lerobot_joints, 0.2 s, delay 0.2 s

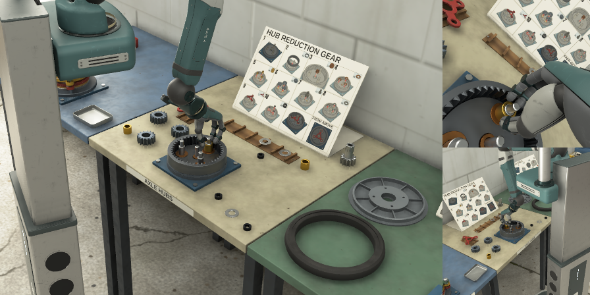R joints -16 85 114 -56 0, 414 114 70, 0 0 -100, 96 27 0, 25, tips 15 26 124, 24 67 126, 6 66 125. Torso joints 969. Base. Camera -263 -1368 1084, 37 76 -54, 91 -42 3
{"j1.pos": -15.6, "j2.pos": 85.0, "j3.pos": 114.4, "j4.pos": -56.3, "j5.pos": 0.1, "grip.pos": 26, "thumb_x.pos": 14.8, "thumb_y.pos": 26.4, "thumb_z.pos": 124.1, "index_x.pos": 24.4, "index_y.pos": 66.5, "index_z.pos": 125.7, "middle_x.pos": 5.9, "middle_y.pos": 66.2, "middle_z.pos": 125.1, "t1.pos": 969.4, "forward.pos": 0.0, "left.pos": 0.0, "turn_left.pos": 0.0}

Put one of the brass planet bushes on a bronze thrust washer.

{"j1.pos": -15.6, "j2.pos": 84.9, "j3.pos": 114.4, "j4.pos": -56.2, "j5.pos": 0.1, "grip.pos": 36, "thumb_x.pos": 14.8, "thumb_y.pos": 21.9, "thumb_z.pos": 124.1, "index_x.pos": 24.0, "index_y.pos": 72.1, "index_z.pos": 125.8, "middle_x.pos": 6.9, "middle_y.pos": 70.9, "middle_z.pos": 125.1, "t1.pos": 969.4, "forward.pos": 0.0, "left.pos": 0.0, "turn_left.pos": 0.0}
